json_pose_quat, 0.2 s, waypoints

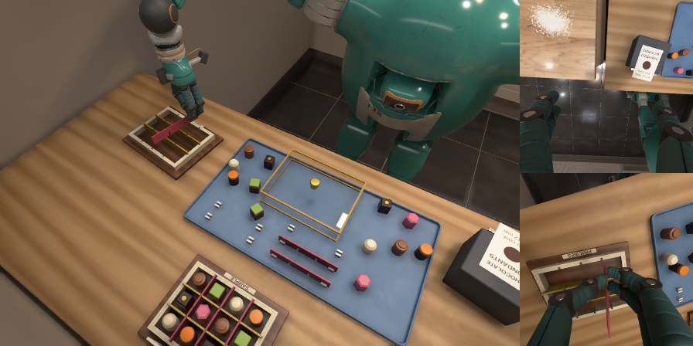R 409 -435 91, 3 13 -99, 25 96 13, 0, tips 0 -7 145, 12 7 146, -12 7 146. L 341 440 295, 0 0 -100, 0 -100 0, 126, tips 0 75 145, 12 -74 147, -12 -74 147. Base. Camera 816 25 614, -51 -32 -80, -52 85 -1
{"right": {"position": [0.409, -0.435, 0.091], "rotation": [0.008, 0.125, 0.990, 0.066], "gripper": 0.000, "thumb": [0.000, -0.007, 0.145], "index": [0.012, 0.007, 0.146], "middle": [-0.012, 0.007, 0.146]}, "left": {"position": [0.341, 0.440, 0.295], "rotation": [0.000, 1.000, 0.001, 0.000], "gripper": 0.126, "thumb": [0.000, 0.075, 0.145], "index": [0.012, -0.074, 0.147], "middle": [-0.012, -0.074, 0.147]}, "base": [0.000, 0.000, 0.000]}

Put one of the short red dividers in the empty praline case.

{"right": {"position": [0.400, -0.469, 0.080], "rotation": [0.005, 0.075, 0.995, 0.067], "thumb": [0.000, 0.009, 0.136], "index": [0.012, -0.006, 0.140], "middle": [-0.012, -0.006, 0.140]}, "left": {"rotation": [0.000, 1.000, 0.000, 0.000]}}
